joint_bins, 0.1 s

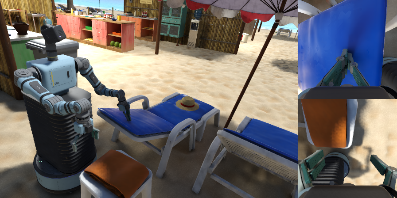R joints 70 0 46 0 -115 0, 552 -212 777, 0 0 -100, 0 -100 0, 120. L joints 2 29 105 22 -88 -2, 386 361 574, 32 10 -94, -13 -98 -14, 0. Torso joints 138. Camera 1223 -721 1473, -46 76 -46, 83 55 7

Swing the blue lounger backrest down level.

128 128 128 128 128 128 255 126 118 117 120 140 123 0 128
